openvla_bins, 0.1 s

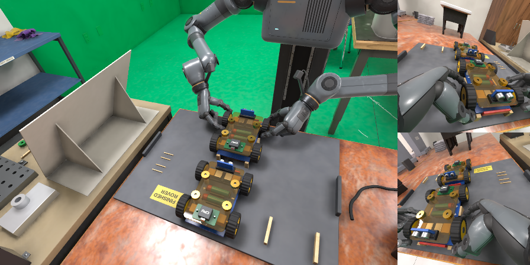R 97 -49 823, 81 52 26, -44 84 -31, 44, tips 16 4 124, 27 84 125, 6 45 64, -14 43 57. L 243 -16 764, -61 33 72, 29 -75 59, 42, tips 16 -7 124, 27 -86 125, 6 -45 64, -14 -42 56. Camera 595, -12 -71 -69

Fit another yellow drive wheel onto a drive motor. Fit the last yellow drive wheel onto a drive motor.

123 126 130 128 128 128 136 128 128 128 128 128 128 128 128 130 128 128 130 133 129 126 128 128 128 131 128 128 128 128 128 128 128 129 130 128 128 129
